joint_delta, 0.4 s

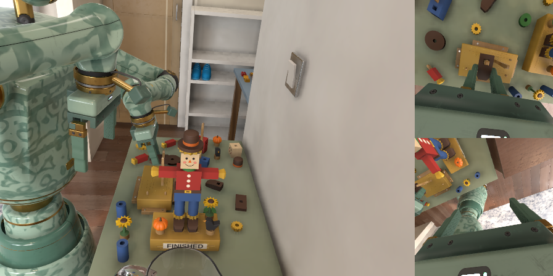R joints 139 58 -105 125 -98 118 -154, 361 -242 324, -9 0 -100, 0 -100 0, 110. L joints 74 23 -80 127 106 -137 -24, 393 64 117, 27 4 -96, 15 -99 0, 28. Torso joints 270. Base. Camera 604 -717 635, -7 88 -48, 99 12 8

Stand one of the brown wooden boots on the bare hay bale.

R499500499500500499500500 L383500506460344537409493 B500500500
